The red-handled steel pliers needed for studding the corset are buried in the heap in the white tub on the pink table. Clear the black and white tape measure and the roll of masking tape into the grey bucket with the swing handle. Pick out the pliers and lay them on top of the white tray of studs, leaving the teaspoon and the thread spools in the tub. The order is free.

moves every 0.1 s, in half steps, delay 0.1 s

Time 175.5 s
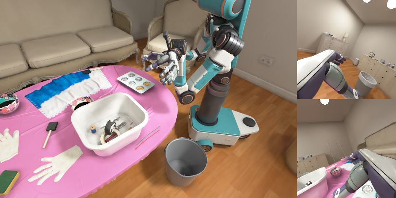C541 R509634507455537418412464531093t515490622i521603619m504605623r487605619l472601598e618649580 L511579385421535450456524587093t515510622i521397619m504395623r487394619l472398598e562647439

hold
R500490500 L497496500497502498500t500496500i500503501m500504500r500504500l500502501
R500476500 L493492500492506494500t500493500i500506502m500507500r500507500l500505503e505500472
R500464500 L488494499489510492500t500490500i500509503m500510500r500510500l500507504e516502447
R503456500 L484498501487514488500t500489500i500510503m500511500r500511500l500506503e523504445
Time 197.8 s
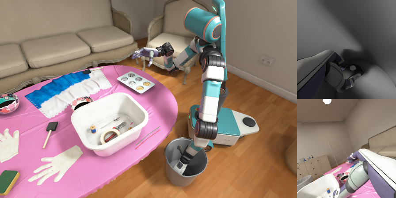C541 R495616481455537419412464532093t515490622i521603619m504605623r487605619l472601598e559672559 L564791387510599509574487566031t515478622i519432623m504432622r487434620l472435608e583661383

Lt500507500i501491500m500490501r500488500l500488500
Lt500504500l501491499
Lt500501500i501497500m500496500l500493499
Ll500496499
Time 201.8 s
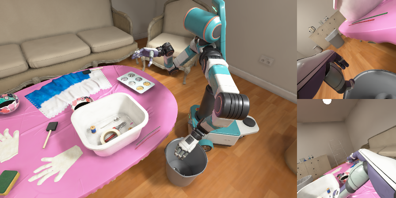C541 R495616481455537419412464532093t515490622i521603619m504605623r487605619l472601598e560672559 L554708377477597492579523557042t515481622i521424623m504424623r487424620l473423607e583596359

L467462467490504535500
L467464467491504536500
L469464468493504534500
L473470476494502525500
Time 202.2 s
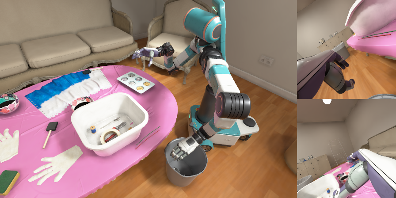C541 R495615481455537419413464532093t515490622i521603619m504605623r487605619l472601598e560672559 L547700371455588488573544552042t515481622i521424623m504424623r487424620l473424607e583596359

L480476480496500519500
L483480483496500516500
L483482486497502515500e513504499
L481478486497502515500e528502498
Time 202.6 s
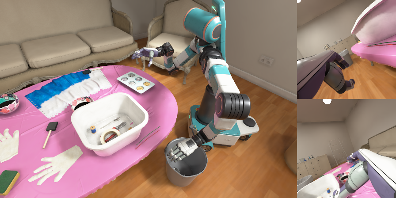C541 R495616481455537419412464532093t515490622i521603619m504605623r487605619l472601598e559672559 L542695367443581485566556550042t515481622i521424623m504424623r487424620l473424607e583596359

L468464479494504518500e538492498
R500500503 L457452474492506521500e544490500
L448438473488508521500e542474500
L440426477483514513500e538464505
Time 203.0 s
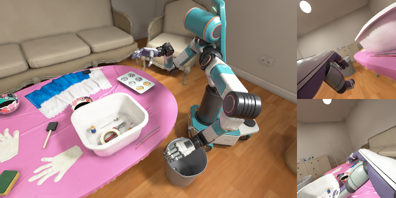C541 R495616481455537419412464532093t515490622i521603619m504605623r487605619l472601598e559672559 L532684361430569483558569543042t515481622i521424623m504424623r487424620l473424607e593593359

L438420483479518502500e540448509
L441424492474518491500
L446430500472518487500
L451434507472518485500
